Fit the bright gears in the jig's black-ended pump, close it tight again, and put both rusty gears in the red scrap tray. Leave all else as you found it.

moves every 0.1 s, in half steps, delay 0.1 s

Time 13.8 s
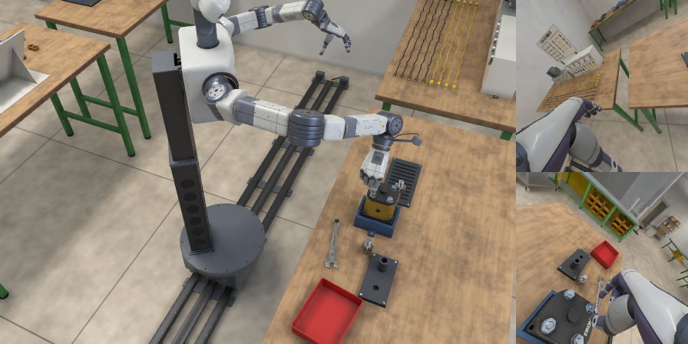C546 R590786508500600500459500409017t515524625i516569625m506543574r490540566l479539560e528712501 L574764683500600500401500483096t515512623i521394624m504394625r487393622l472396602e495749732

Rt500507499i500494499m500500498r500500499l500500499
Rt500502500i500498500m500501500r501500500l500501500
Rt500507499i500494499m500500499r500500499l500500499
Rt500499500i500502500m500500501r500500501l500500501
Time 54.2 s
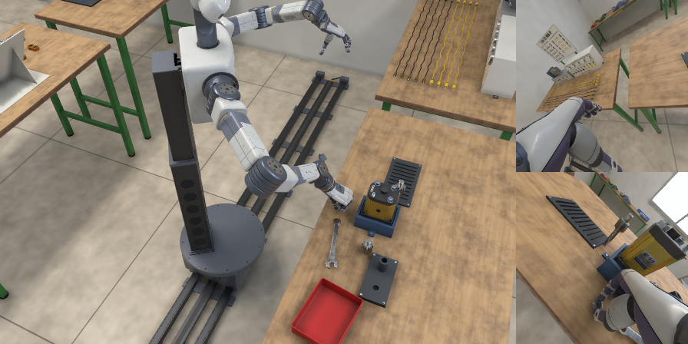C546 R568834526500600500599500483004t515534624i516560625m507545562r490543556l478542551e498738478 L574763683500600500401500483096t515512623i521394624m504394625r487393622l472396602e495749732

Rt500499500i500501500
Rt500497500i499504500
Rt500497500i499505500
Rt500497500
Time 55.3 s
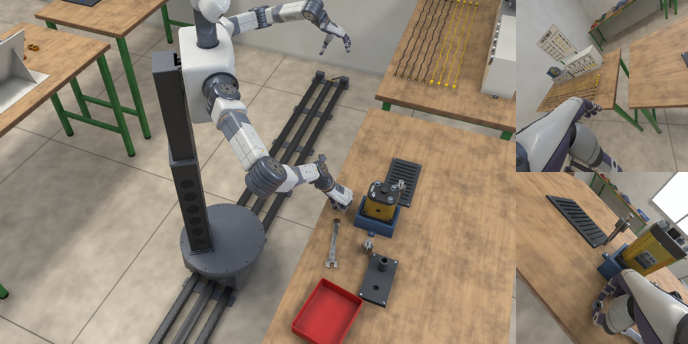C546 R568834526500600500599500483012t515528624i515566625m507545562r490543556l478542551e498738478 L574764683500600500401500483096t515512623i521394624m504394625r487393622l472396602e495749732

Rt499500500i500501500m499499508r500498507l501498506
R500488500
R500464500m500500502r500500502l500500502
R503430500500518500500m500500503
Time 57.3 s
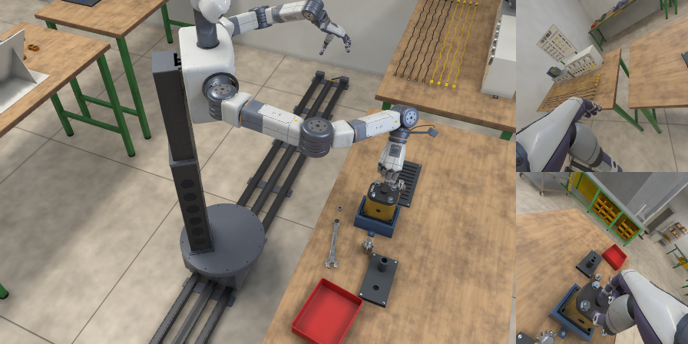C546 R605786516499600501465500406012t515528624i515567625m506543574r490540566l479539559e538732513 L574764683500600500401500483096t515512623i521394624m504394625r487393622l472396602e495749732

hold
hold
R501500499
R501500499
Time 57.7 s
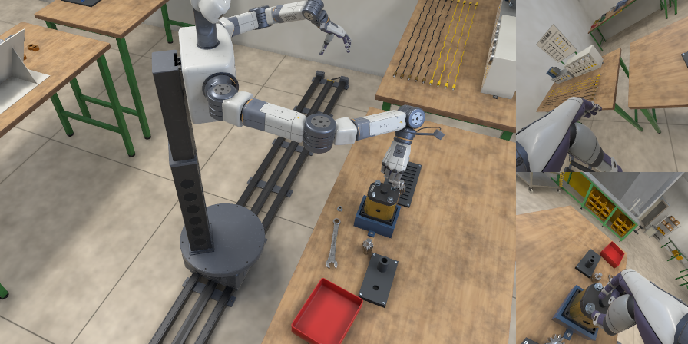C546 R609786515500600500458500409012t515528624i515567625m506543574r490540566l479539559e540732517 L574764683500600500401500483096t515512623i521394624m504394625r487393622l472396602e495749732

hold
hold
hold
R500514500
R501528501
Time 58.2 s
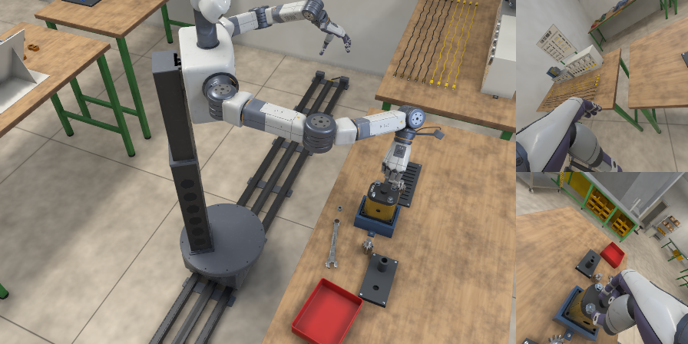C546 R609786515500600500458500409012t515528624i515567625m506543574r490540566l479539559e540732517 L574764683500600500401500483096t515512623i521394624m504394625r487393622l472396602e495749732

R501538501
R501534501t500504500i500495500
R501522501
R501508501500498500500i500495500
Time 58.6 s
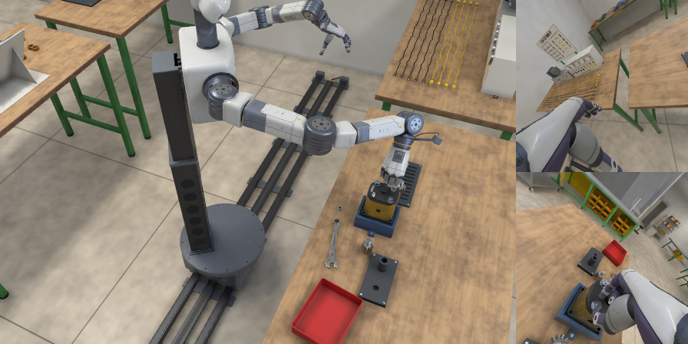C546 R609792515500600500458500409011t515529624i515566625m506543574r490540566l479539559e540735517 L574764683500600500401500483096t515512623i521394624m504394625r487393622l472396602e495749732

R500500500500496500500t500503500i500495500
R499500499500490500500i500499500
R500502500500468500500t500503500
R500502500500442500500t500503499i501493498e474484448
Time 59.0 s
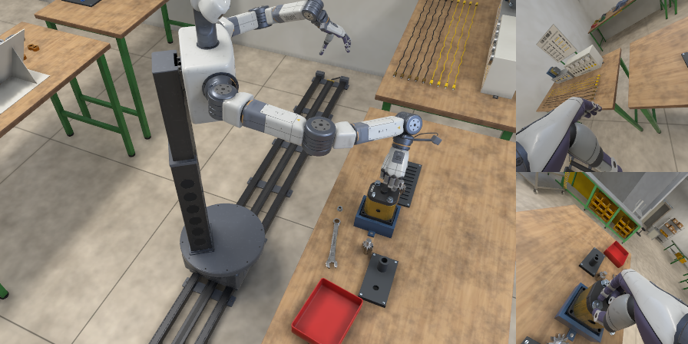C546 R609793515500600500463500407006t515532624i515562626m506543574r490540566l479539559e540735517 L574764683500600500401500483096t515512623i521394624m504394625r487393622l472396602e495749732

R499500499500414500500t501508497i502487496m500500497r500500497l500500498
R500500497500396500500t501512496i503483494l501500497
R500500500500386500500i503485495m500500497r500500497
R500500500503384500500t500513496m500500497r500500497l501501498e424490415
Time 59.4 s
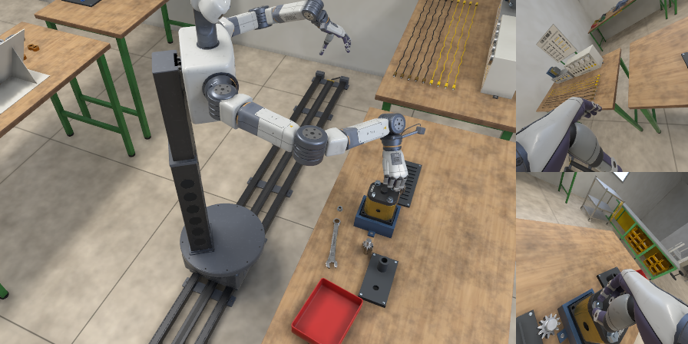C546 R609793515500600499513499401004t516533624i516560625m506543572r490540564l479539558e532732504 L574764683500600500401500483096t515512623i521394624m504394625r487393622l472396602e495749732

R500500500503384500500m500500497l500500498
R500500500501384499500t501513496m500500497r500500497l500500498
R500500500500386500500e433494445
R500500500500392500500m500500497r500500497l500501498
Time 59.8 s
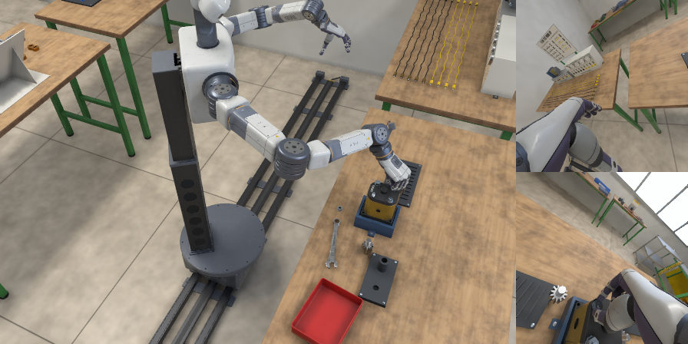C546 R609793515500600500585500448004t515533624i517560625m506544568r491540560l479540555e517731489 L574764683500600500401500483096t515512623i521394624m504394625r487393622l472396602e495749732

R500502500501402499500
R500502500503412500500i501486495m500500497r499501498l500501498
R501500499503418500500
R501500499503422500500
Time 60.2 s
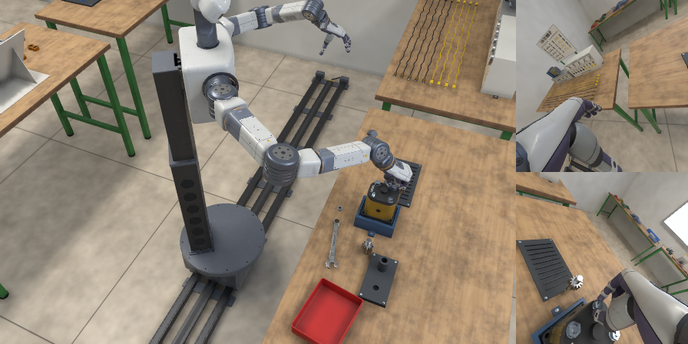C546 R609793515499600499599501511004t515533624i516560625m506544565r490541558l479541552e509731483 L574764683500600500401500483096t515512623i521394624m504394625r487393622l472396602e495749732

R501500499501424499500m500501498r500501499l500501499
R501500499500422500500
R503500500500414500500e538530530
R501500499501404501500r500501499
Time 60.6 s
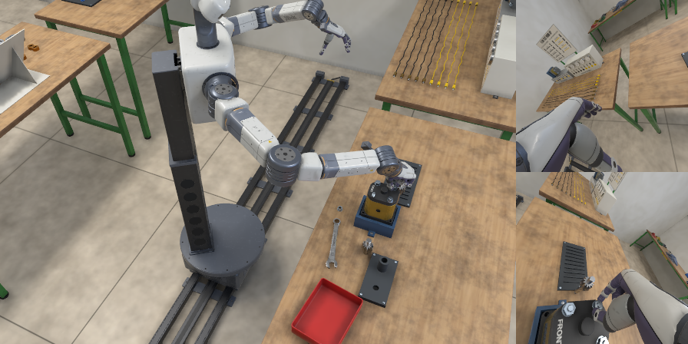C546 R609793515500600499584500554004t516533624i516560625m506544563r490542557l478542551e511733484 L574764683500600500401500483096t515512623i521394624m504394625r487393622l472396602e495749732

R500502500501402501500
R501502499500408500500
R501502499500416500500t500511496i502488496r500501500
R500500500499448501500t500505499i501495499
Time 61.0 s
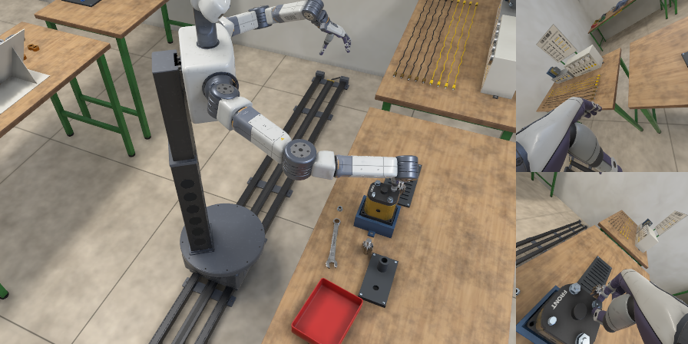C546 R609793515501600500529500596004t517533624i516560625m506545563r490542556l478542551e524739495 L574764683500600500401500483096t515512623i521394624m504394625r487393622l472396602e495749732

R500502500500486503500t499499500i500501500r500499500
R500502497499534501500t499498500i499503500r500499500
R500502497499568501500t499497500i499504500
R497500497500588500500
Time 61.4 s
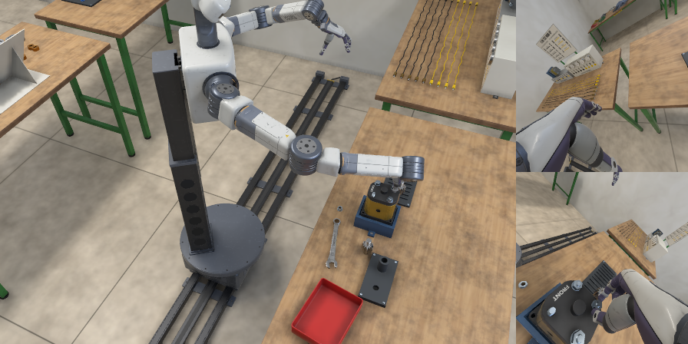C546 R610793515500600499528500596008t517531624i515562625m506545563r490542556l478542551e528739500 L574764683500600500401500483096t515512623i521394624m504394625r487393622l472396602e495749732

R497498500501594499500
R499498501501596499500i500502500m500500501e432478443
R500500503501590499500m500500502r500500501l500499501
R500500503501584499500t499500500r500498503l500500503
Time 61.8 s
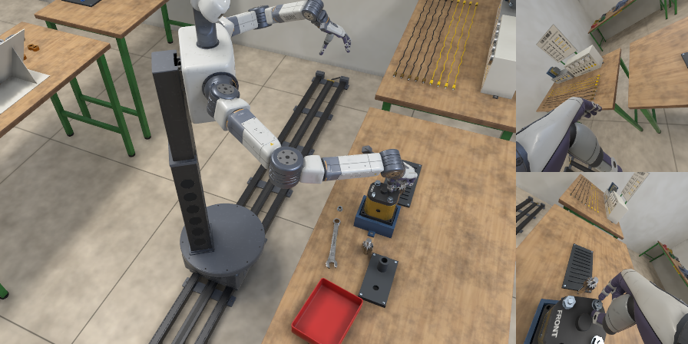C546 R609793515500600500579501561011t516529624i515565626m506545563r490542556l478542551e513737486 L574763683500600500401500483096t515512623i521394624m504394625r487393622l472396602e495749732

R499500501500580500500t499499500m500499506r500499506l501498505
R500500500500580500500m500500505r500499505l500499503
R500500500500582500500m500500504r500500503
R500500500500584500500m500500502r500500502l500500502
